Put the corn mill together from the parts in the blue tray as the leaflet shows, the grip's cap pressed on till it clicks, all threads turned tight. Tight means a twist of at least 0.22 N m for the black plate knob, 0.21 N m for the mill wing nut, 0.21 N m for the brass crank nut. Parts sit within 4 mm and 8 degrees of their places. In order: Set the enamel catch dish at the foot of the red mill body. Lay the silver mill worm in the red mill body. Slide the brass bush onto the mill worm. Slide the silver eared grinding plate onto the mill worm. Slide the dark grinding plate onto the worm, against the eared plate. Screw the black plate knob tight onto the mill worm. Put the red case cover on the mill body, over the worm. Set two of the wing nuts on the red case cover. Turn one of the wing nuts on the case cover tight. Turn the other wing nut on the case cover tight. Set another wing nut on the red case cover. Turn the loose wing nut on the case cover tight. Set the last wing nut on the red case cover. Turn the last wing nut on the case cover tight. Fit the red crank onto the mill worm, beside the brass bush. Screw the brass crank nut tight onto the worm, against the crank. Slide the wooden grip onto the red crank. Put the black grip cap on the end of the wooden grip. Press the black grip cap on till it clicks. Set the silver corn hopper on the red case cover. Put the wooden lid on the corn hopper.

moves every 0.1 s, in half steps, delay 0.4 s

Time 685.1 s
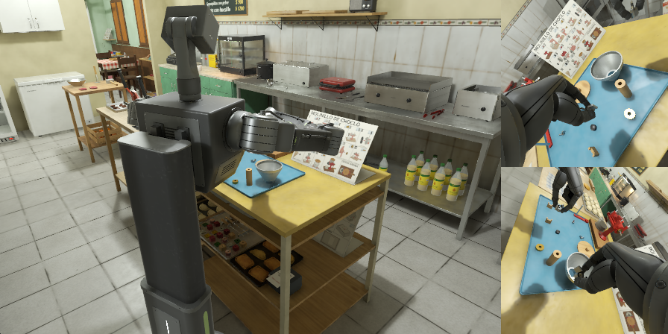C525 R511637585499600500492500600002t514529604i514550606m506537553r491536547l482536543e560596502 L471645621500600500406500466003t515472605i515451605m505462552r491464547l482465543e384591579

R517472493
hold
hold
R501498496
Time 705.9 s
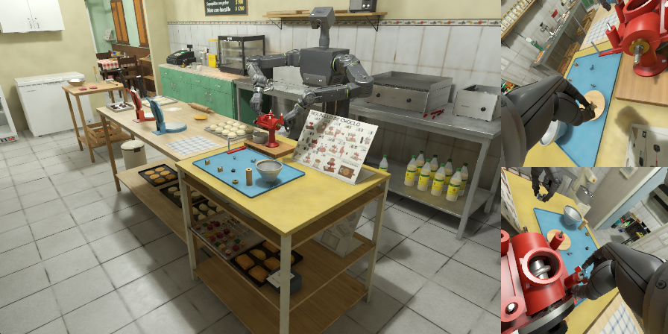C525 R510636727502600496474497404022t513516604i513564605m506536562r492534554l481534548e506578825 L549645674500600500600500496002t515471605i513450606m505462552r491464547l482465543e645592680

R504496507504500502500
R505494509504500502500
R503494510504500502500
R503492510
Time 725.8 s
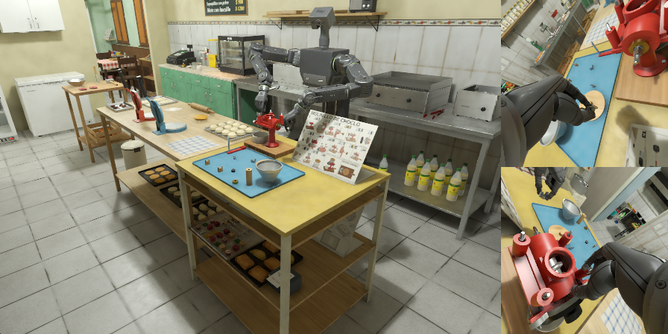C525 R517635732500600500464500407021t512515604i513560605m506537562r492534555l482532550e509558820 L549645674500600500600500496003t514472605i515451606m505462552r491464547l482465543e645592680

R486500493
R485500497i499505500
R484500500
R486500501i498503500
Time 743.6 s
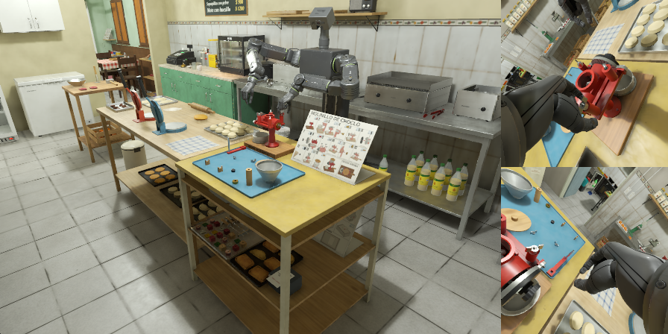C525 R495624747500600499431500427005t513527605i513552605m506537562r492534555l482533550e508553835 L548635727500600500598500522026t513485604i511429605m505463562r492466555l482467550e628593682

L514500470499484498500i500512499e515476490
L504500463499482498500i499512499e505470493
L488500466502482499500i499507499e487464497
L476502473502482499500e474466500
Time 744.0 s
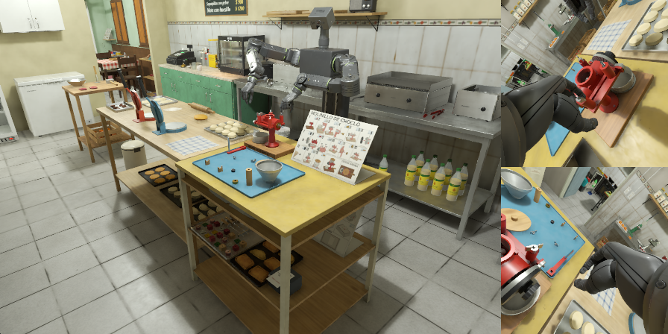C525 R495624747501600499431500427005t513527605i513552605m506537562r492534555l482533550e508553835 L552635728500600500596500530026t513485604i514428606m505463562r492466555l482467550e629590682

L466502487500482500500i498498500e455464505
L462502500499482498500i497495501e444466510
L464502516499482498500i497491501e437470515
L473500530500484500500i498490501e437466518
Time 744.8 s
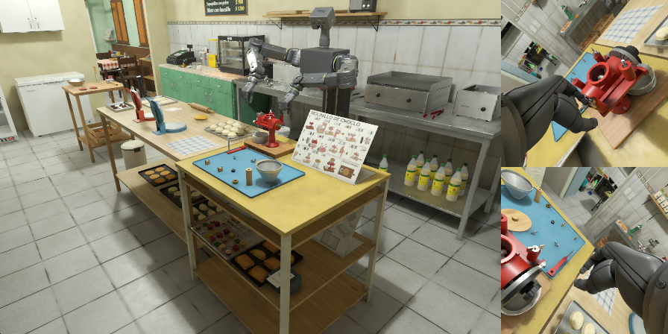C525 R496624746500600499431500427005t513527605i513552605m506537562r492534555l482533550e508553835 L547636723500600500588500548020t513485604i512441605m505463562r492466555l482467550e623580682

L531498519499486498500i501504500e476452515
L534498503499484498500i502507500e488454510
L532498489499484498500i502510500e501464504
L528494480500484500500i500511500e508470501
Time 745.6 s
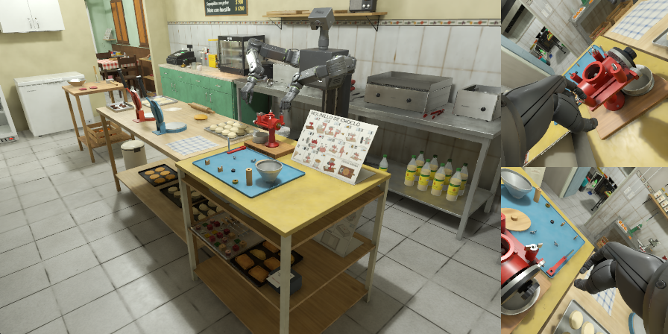C525 R495624747501600499431500427005t513527605i513552605m506537562r492534555l482533550e508553836 L550636730500600500578500563024t513485604i515433606m505463562r492466555l482467550e611567686

L449486472i499501501e482456520
L449494475t499497500i499501501e480464519
L465496482t500498500e486476514
Lt500501500i500501500e492486509
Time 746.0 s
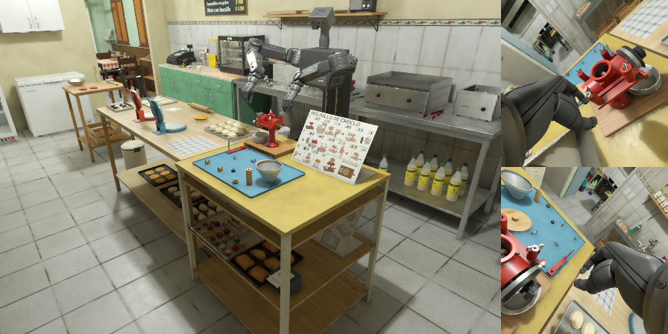C525 R496624747500600499431500427005t513527605i513552605m506537562r492534555l482533550e508553835 L551632727500600500575500566014t513481604i513444604m505463562r492466555l482467550e612561687

Lt501494499i501505499m500500499r500500499
Lt500501500i500501500m500500501r500500501
Lt500496499i500505499m500500499r500500499
Lt499502501i499498501m500500501r500500501l501500500
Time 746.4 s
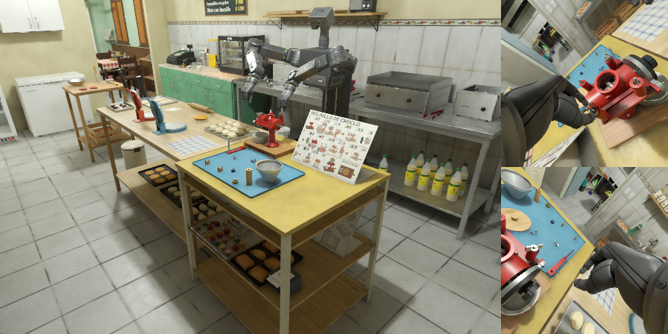C525 R495624747501600499431500427005t513527605i513552605m506537562r492534555l482533550e508553835 L543631723500600500575500566007t513474604i513446605m505463562r492466555l482467550e610555690

Lt500498500i500502500m500500499r500500499
Lt500502501i500498501m500500501r500500501
L504500499t500501500
L504500499i500499500
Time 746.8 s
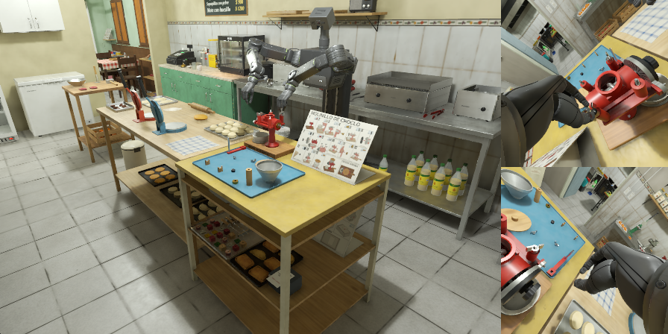C525 R496624747500600499431500427005t513527605i513552605m506537562r492534555l482533550e508553835 L543631723500600500575500566003t513472604i513449605m505464562r492466555l482467550e609554690

hold
hold
hold
L501500502500496500500
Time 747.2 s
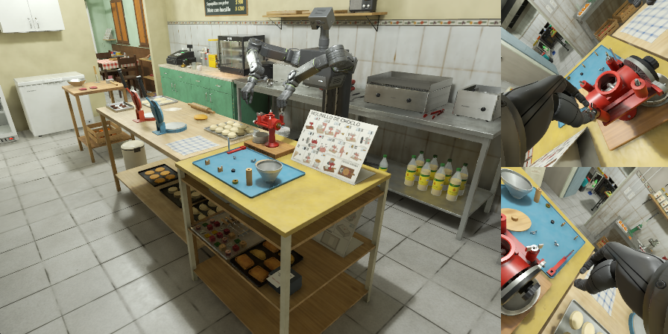C525 R495624747500600499431500427005t513527605i513552605m506537562r492534555l482533550e508553835 L543631723500600500575500566005t513473604i513448606m505464563r492466556l482467550e610554690

L501500502500492500500
L503500503500486500500e483492511
L503498503500478500500e475474523
L503498503499470498500e464464535
L501498502499462498500e459462541
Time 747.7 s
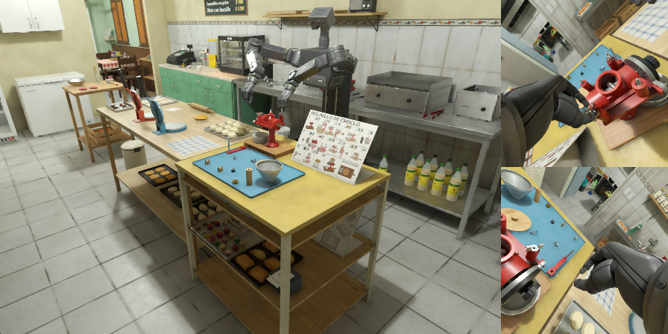C525 R495624747500600499431500427005t513527605i513552605m506537562r492534555l482533550e508553835 L543632723500600500575500566005t513474604i513448605m505463563r492466556l482467550e610554690

L501498502499460498500e459466541
L501498502500460500500e460470543
L503502503500466500500e466476538
L503506503500474500500e471482534
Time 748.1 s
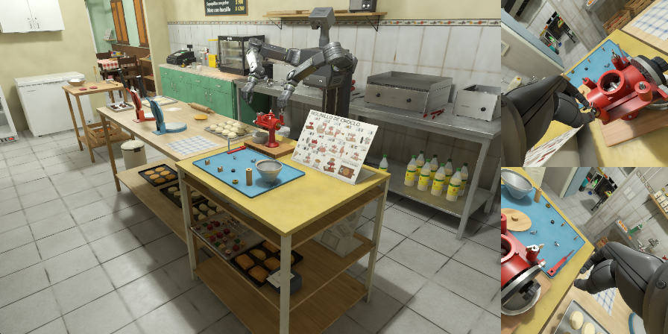C525 R495624747500600499431500427005t513527605i513552605m506537562r492534555l482533550e508553835 L543632723500600500565499576005t513474604i513448605m505463563r492466556l482467550e606551693

L501514502498484501500
L503518500e480498519
L503516500500496500500e486502511
hold
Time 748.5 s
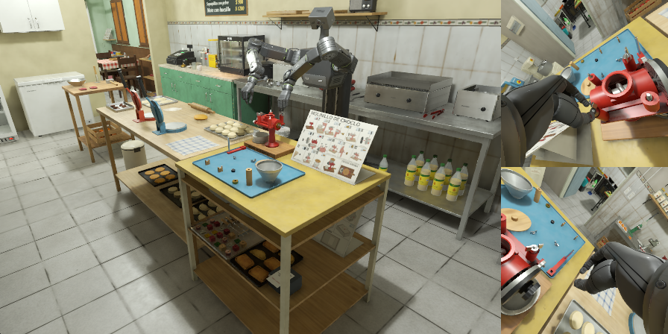C525 R495624747500600499431500427005t513527605i513552605m506537562r492534555l482533550e508553835 L543632723501600501546499589005t513474604i513448605m505463563r492466556l482467550e599545701

hold
hold
hold
hold
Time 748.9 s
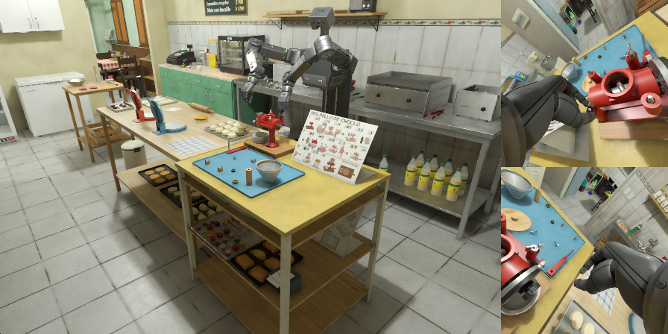C525 R495624747500600499431500427005t513527605i513552605m506537562r492534555l482533550e508553835 L543635723500600500543500590005t513474604i513448605m505463563r492466556l482467550e597545703

hold
L504498499
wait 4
L501498502500522500500
L501498502500542500500
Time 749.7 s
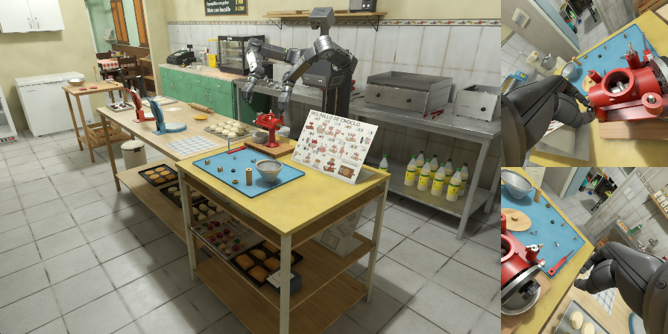C525 R495624747500600499431500427005t513527605i513552605m506537562r492534555l482533550e508553835 L543635723501600500542499591005t513474604i513448605m505463563r492466556l482467550e597545703

L504498502500558500500
L506500501500564500500e547516456
L506500501500566500500e557534443
L503498500501566502500e563550438
L503498500501566502500e567554440
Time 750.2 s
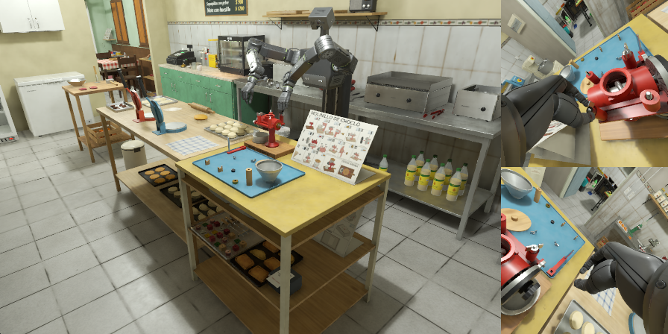C525 R495624747501600499431500427005t513527605i513552605m506537562r492534555l482533550e508553835 L543635723501600500551499586005t513474604i513448605m505463563r492466556l482467550e598544702

L503498500500566503500i500502500e565556447
L501498502500566503500
L501500502500566503500t498499500e553526470
L501500502500566500500i500503499e545522476
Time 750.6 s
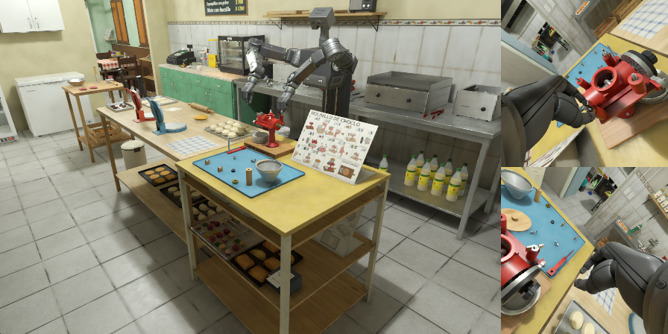C525 R495624747500600499431500427005t513527605i513552605m506537562r492534555l482533550e508553835 L543635723501600500582499558007t514474604i513446606m505463563r492466556l482467550e610550691

L503500503500566500500t497498500e540520480
L503500503500566500500t496498500e531522485
L503500503500568500500i501504499e530516486
L503500503501568502500t495498499e522516489
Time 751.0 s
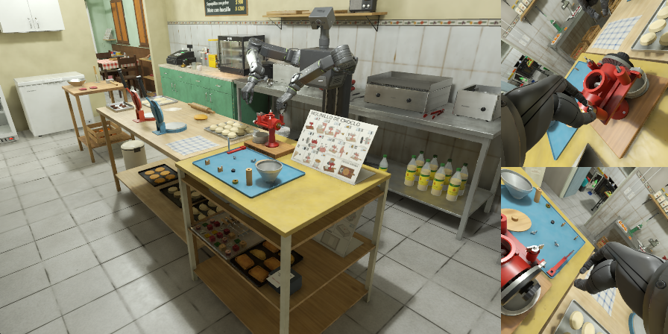C525 R496624747500600499431500427005t513527605i513552605m506537562r492534555l482533550e508553835 L543635723500600499596500528007t515475605i513446606m505463563r492466556l482467550e617555686

L503500503501566502500t494499499i501505498e509514495
L501498504501552502500i501506498
L501498504501538502500t493499499i501507498
L501498504500530500500t494498499i501505499
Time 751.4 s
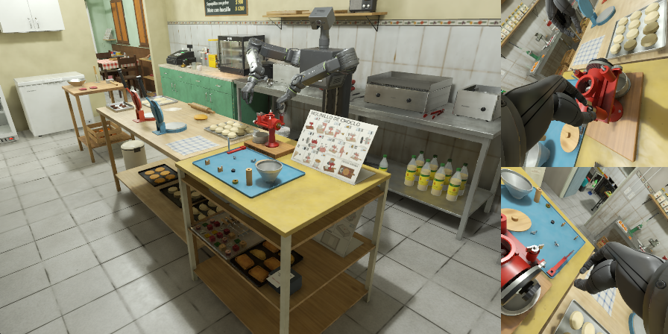C525 R495624747500600499431500427005t513527605i513552605m506537562r492534555l482533550e508553835 L544635723501600499599499490007t515474605i512446606m505463563r492466556l482467550e623558683

L502498506500526500500t496492498i501508498m500500498r500500499l500500499
L504498505500524500500t497487496i502513496m500500497r500500497l500500498
L504500505500524500500t497484495i503515495
L502498506500524500500m500500497l501500498
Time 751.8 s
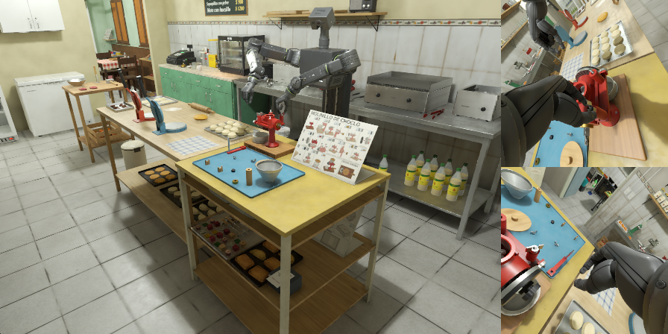C525 R495624747500600499431500427005t513527605i513552605m506537562r492534555l482533550e508553835 L543635723500600500592500460007t516474605i513446605m505463563r492466556l482467550e625559683

L504498507500524500500m500500497r500500498l501499498e496514498
L505498509500524500500t494489496r500500498e496516498
L502498506500500500500t493491497i502513496m500500497r500500498l500500498e497504500
Lt493491497r500500498l500500498
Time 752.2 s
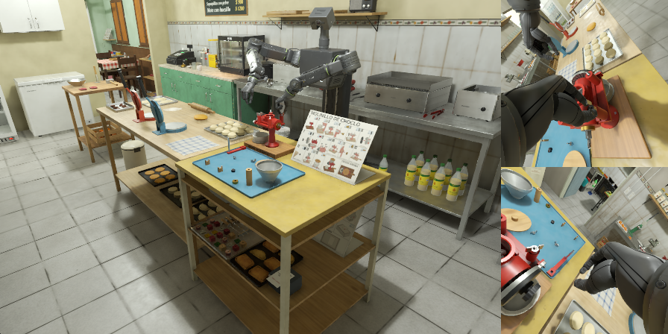C525 R495624746500600499431500427005t513527605i513552605m506537562r492534555l482533550e508553835 L543635722500600500585500448004t519472604i513446605m505463560r492466554l482467548e625561682

L504498505i502512496m500500497r500500498
Lr500500498l500500498
hold
Lt494493498i502510497m500499498r500499498l500499499
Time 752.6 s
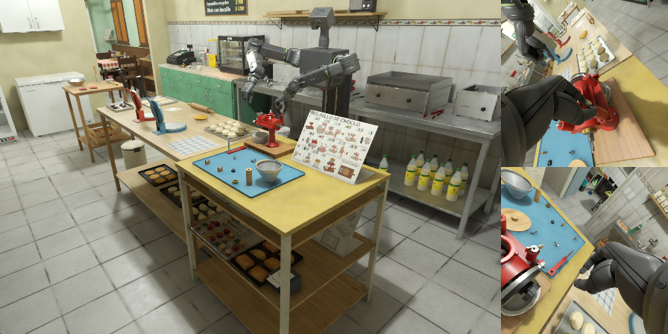C525 R495624746500600499431500427005t513527605i513552605m506537562r492534555l482533550e508553836 L543635722500600500581500441002t521470604i513447605m505463557r492466551l482467546e625563682

L504498505500498500500t493494498i501508498
L504498505500494500500t493496499i501507498
L504496505500484500500t493497499i501506498r500499500l500499500
L504494505499476498500t493498499i501505498m500500501
L504494505499470498500t493498499i501505499m500501502r500499501l500500501e503492500
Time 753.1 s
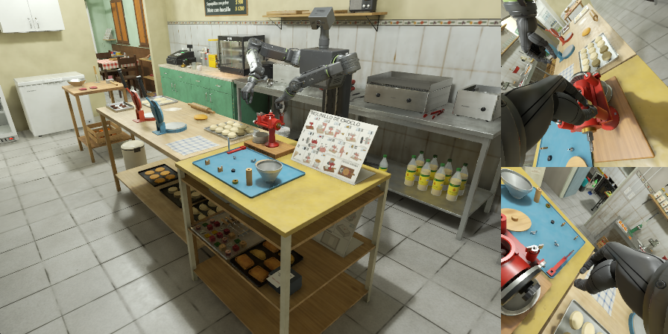C525 R495624747500600499431500427005t513527605i513552605m506537562r492534555l482533550e508553835 L543635722500600500582500443002t521470604i513448605m506463554r492466549l482466544e625563682

L503492503500466500500t494497499i501506499m500501503l500501502
L504484502498472501500t496492497i502511497l500501501
L504474502t497490497i502512496m500499500
L504476502t496493498i501509497m500499498r499500499l500499499
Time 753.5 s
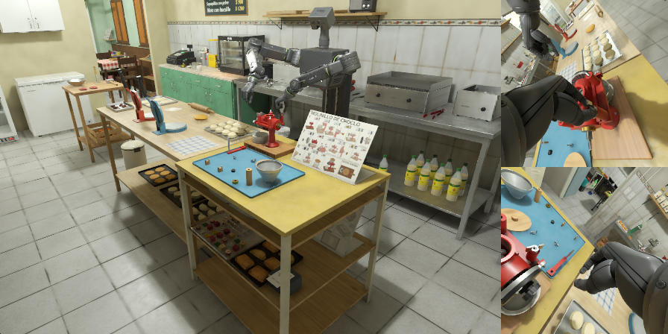C525 R495624747500600499431500427005t513527605i513552605m506537562r492534555l482533550e508553835 L543635723500600500587500451004t519471604i513447605m506462553r492465548l482465543e625560682

L503484503500498500500t496498500i501504499
Lt497508502i499494502m500501502r500500501l501500501
Lt498508502i499493502m500501508r500501506l501502505
hold
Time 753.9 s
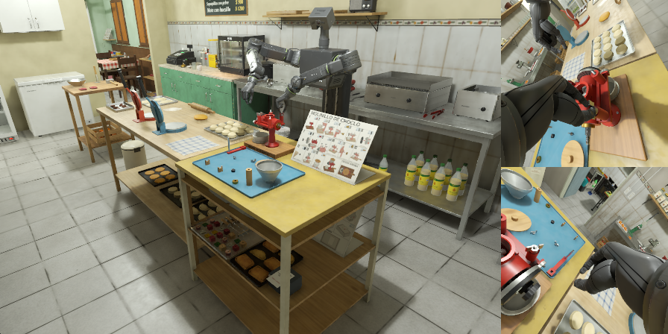C525 R495624747500600499431500427005t513527605i513552605m506537562r492534555l482533550e508553835 L543632723500600499593500464000t518467603i514452604m506463555r492465549l482466545e626559682

Lr500501504
Lr500501502
Lr500500501l500500501
Lr500500501
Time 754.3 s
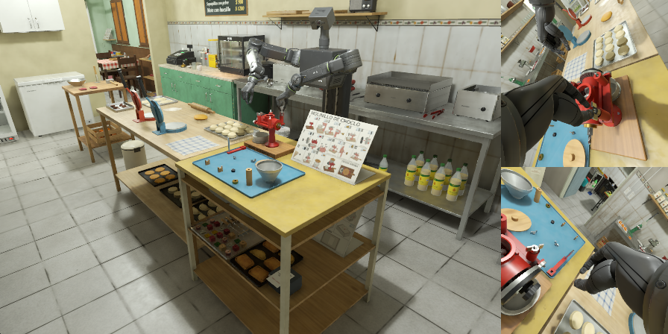C525 R495624747500600499431500427005t513527605i513552605m506537562r492534555l482533550e508553835 L543631723500600499594500465002t513471604i513450605m506463557r492465550l482466546e627559682

L501500502
L502500499
hold
hold
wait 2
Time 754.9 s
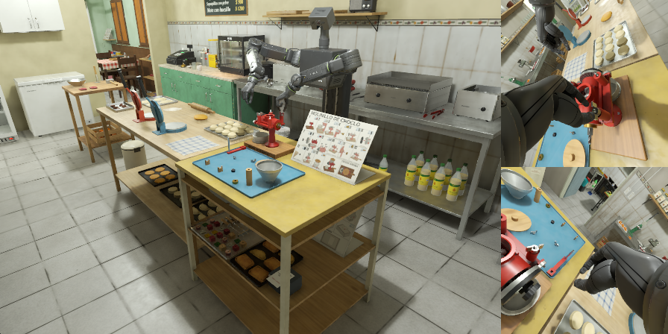C525 R495624747500600499431500427005t513527605i513552605m506537562r492534555l482533550e508553835 L543631723500600499594500465005t513473604i513448605m506463562r492466555l482467550e626559682

hold
L501498504
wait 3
L503500503501496502500
L503500503501492502500
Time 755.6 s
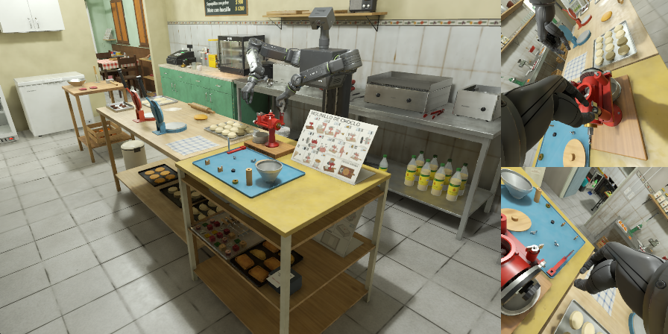C525 R495624747500600499431500427005t513527605i513552605m506537562r492534555l482533550e508553835 L543631722500600499594500465005t513473604i513448605m506463562r492466555l482467550e627559682

L503500503501486502500
L502500506500478500500
L502502506500470500500
L502502506500466500500
L502504506500468500500
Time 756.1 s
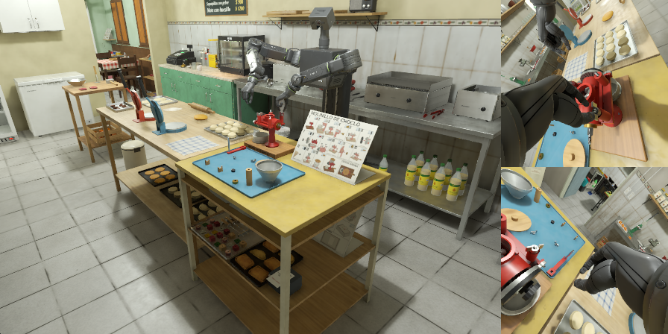C525 R495624747500600499431500427005t513527605i513552605m506537562r492534555l482533550e508553835 L543631723499600500594500466005t513473604i513448605m506463562r492466555l482467550e627559682

L501508504500474500500
L503514503500484500500
L503520503500496500500
L503516503500518500500e494496502
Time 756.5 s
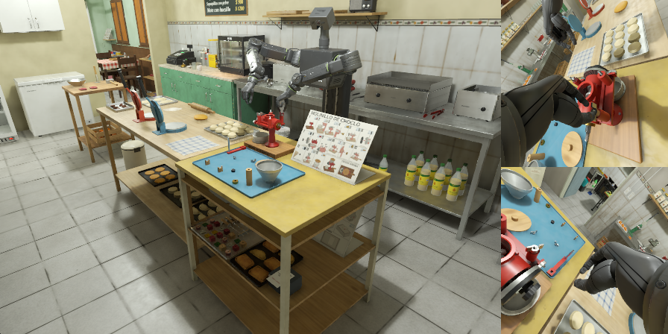C525 R495624747500600499431500427005t513527605i513552605m506537562r492534555l482533550e508553835 L543631723500600500598500481005t513473604i513448605m506463562r492466555l482467550e626561682

L503510503500542500500
L504502502500556500500i500501500
L503498500500562500500e500498500
L501498502501564502500
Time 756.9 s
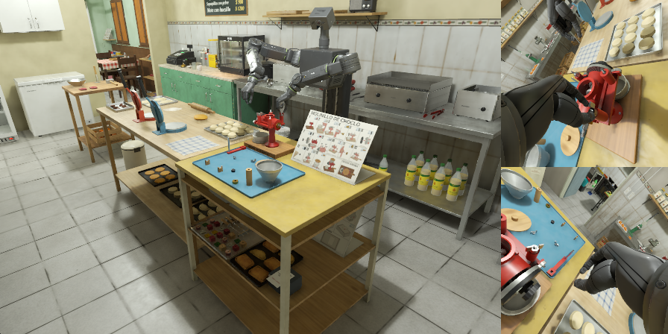C525 R495624747500600499431500427005t513527605i513552605m506537562r492534555l482533550e508553835 L543634723500600500600500492006t513473604i513447605m506463562r492466555l482467550e625563682

L503498503501566502500i501504500
L503498503501568502500
L502498506501568502500t495500500i501505499
L504500507501568502500i501506499
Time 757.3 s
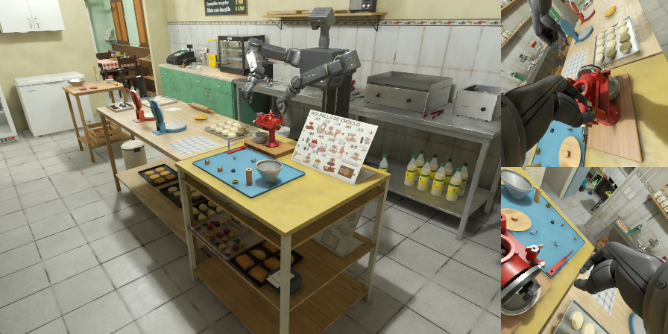C525 R495624747500600499431500427005t513527605i513552605m506537562r492534555l482533550e508553835 L543635723501600500594499466007t514474605i512445606m506463562r492466555l482467550e625560682

L505498506501568502500t492500500i501506498
L505498506500570500500t491499499i501506498
L505498506500570500500t489499500i501507498e459528513
L505498506500570500500t488500500e453522515
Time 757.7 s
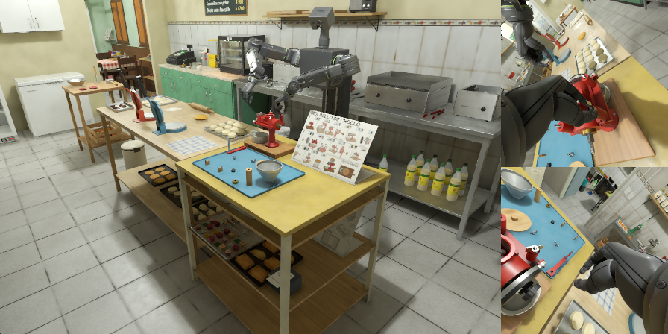C525 R495624747500600499431500427005t513527605i513552605m506537562r492534555l482533550e508553835 L543635723500600500572500430007t519474605i512445606m506463562r492466555l482467550e624569681

L508498506500570500500t487500500i501507498e448518519
L507498505500570500500t484500499i501508498e444510520
L508500504500570500500t483499499e439506524
L507500502499570498500t481499499e440502528
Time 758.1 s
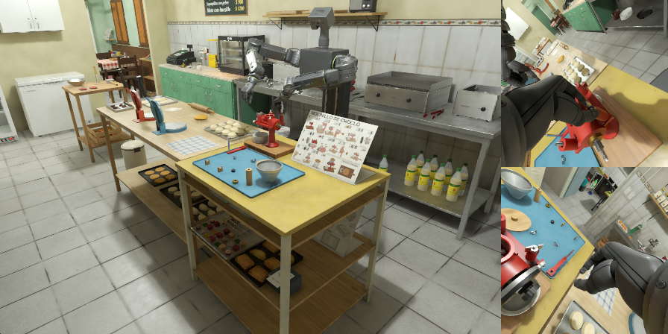C525 R495624746500600499431500427005t513527605i513552605m506537562r492534555l482533550e508553835 L543635723500600500545500411006t522473604i512446606m506463562r492466555l482467550e621573682

Re499504496 L508500501499572498500t480499498e436492532
L508500501499572498500t478499498i502509497e432482537
L510500502499572498500t476499498e429454545
L510500502499572498500t475500498e421422562
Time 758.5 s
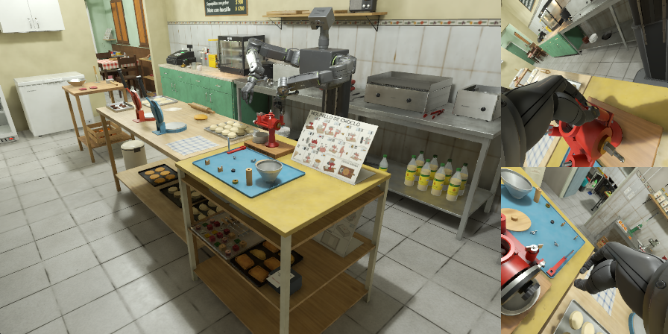C525 R495624747500600499431500427005t513527605i513552605m506537562r492534555l482533550e508553836 L542635724499600501509501400007t523474605i512446606m506463562r492466555l482467550e613575685

L510500500499572498500t470499497i502509497e409400585
L499500498499572498500t475497497i502511497e400392615
L488500502496566501500t476496496i499499501e410410617
L485500507496546501500t478496496i499494502e440442588
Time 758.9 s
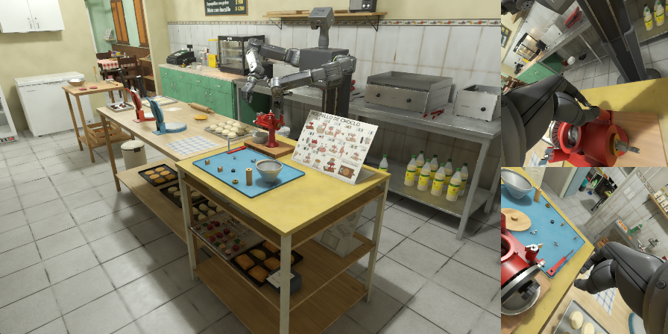C525 R495624747500600499431500427005t513527605i513552605m506537562r492534555l482533550e507553836 L543635724500600501467501406008t524475604i512445606m506463562r492466555l482467550e601568692

L486498511497526503500i499493502
L489498512
Lt474502497
Lt474503497
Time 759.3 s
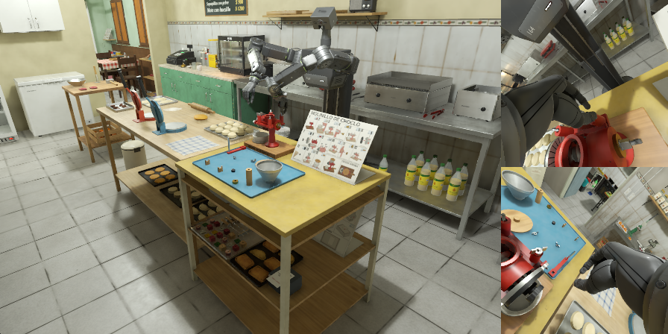C525 R497624745500600500431500427005t513527605i513552605m506537562r492534555l482533550e508553835 L546635723500600501437501422002t517473604i514455603m506463562r492466555l482467550e590555704

Lt474504497
L489498514499502498500t474505497
L489498514499500498500t473506497
L487496513499496498500t473507498
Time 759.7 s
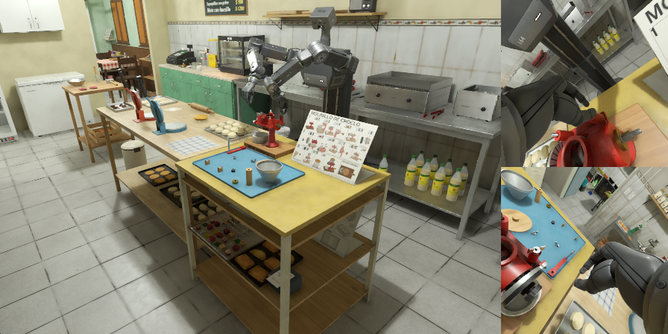C525 R496624746500600500431500427005t513527605i513552605m506537562r492534555l482533550e507553836 L545635722499600501429500429001t518470603i513448605m506463562r492466555l482467550e587551709

L486496511499492498500t473508498
L488496510499492498500
L489496509499492498500t473509497e504512489
L489496509498490501500t473509497e509510485
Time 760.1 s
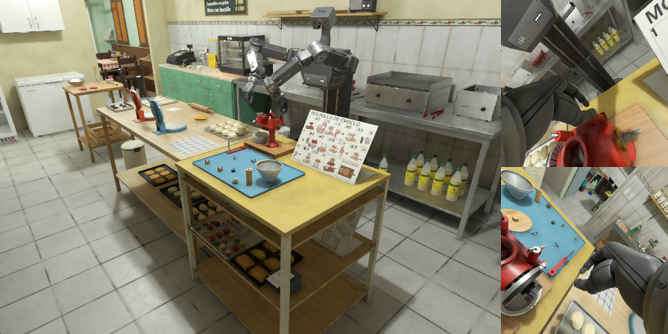C525 R496624746500600500431500427005t513527605i513552605m506537562r492534555l482533550e507553836 L545635722500600501430500429002t518470603i513448605m506463562r492466555l482467550e587551710

L489496509498490501500t473510497e509510485
L491496508498490501500e509510485
L489496506498490501500t473511497e509512485
L489496506498490501500e509512485
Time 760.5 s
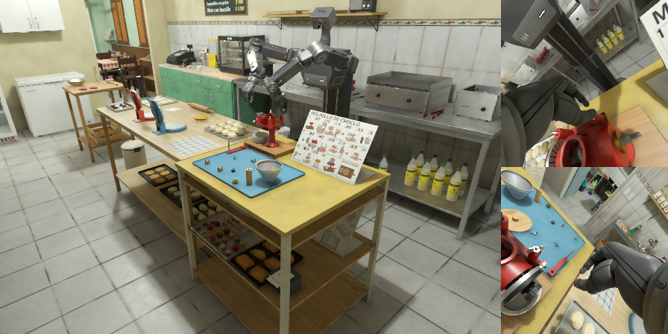C525 R496624746500600499431500427005t513527605i513552605m506537562r492534555l482533550e507553836 L546635722501600501434501425003t518471604i513448605m506463562r492466555l482467550e588551709

L491496505497490500500t474512497e509512485
L491496505500490500500e509512485
L490496503500490500500t475512498e510510487
L490496503498490501500t476513498e510510487
